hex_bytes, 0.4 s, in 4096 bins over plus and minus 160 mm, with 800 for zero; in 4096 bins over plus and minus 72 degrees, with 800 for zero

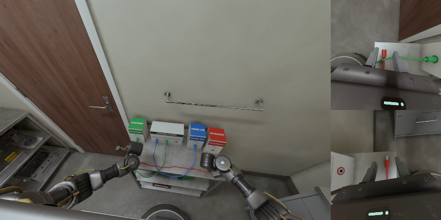R 351 804 254, 60 80 3, 5 0 -100, 50. L -260 799 340, -43 89 14, 31 0 95, 40. Base. Camera 880, 0 70 71, 100 0 0

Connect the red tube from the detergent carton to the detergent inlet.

6967EF9C3801862800B4A77D7E3A0E8067477F2B54800800800
